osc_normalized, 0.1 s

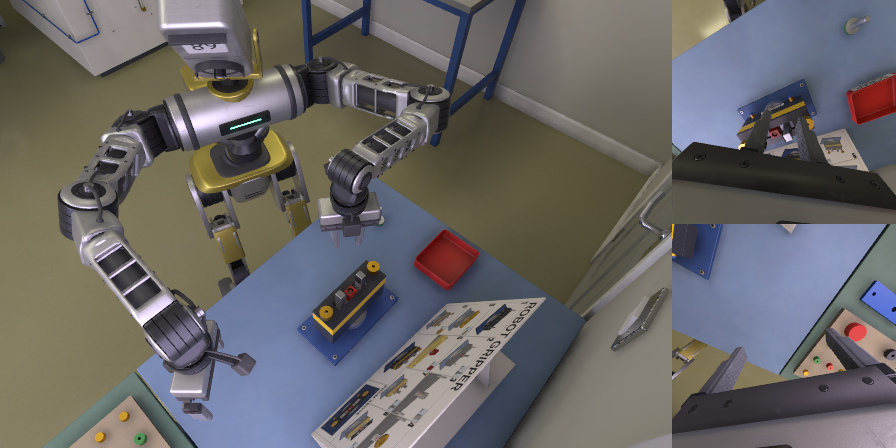R 590 -244 193, 0 0 -100, 90 -44 0, 110. L 444 90 202, 0 0 -100, 30 95 0, 35. Base. Camera 887 -154 965, -52 26 -81, 44 90 0

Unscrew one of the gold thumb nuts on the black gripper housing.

[0.000, 0.000, 0.000, 0.000, 0.000, 0.000, -1.00, 0.060, 0.056, 0.001, -0.001, 0.000, -0.101, 0.36, 0.000, 0.000, 0.000]
